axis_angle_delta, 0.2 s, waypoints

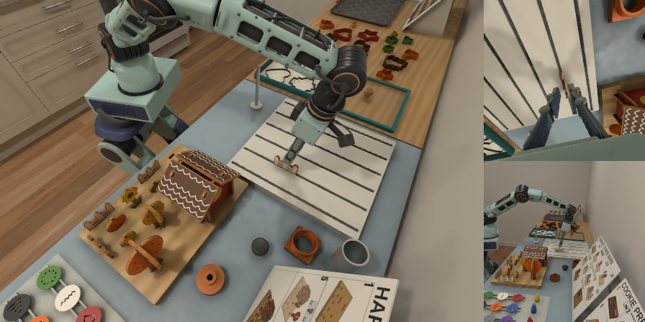R 558 -191 90, -19 8 -98, -38 -93 0, 22. Base. Camera 512 -628 609, -12 60 -79, 98 21 0

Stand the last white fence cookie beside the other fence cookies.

position: -0.3 0.1 -1.9; rotation: 0.31 0.95 0.09 0.2
base: 0.0 0.0 0.0
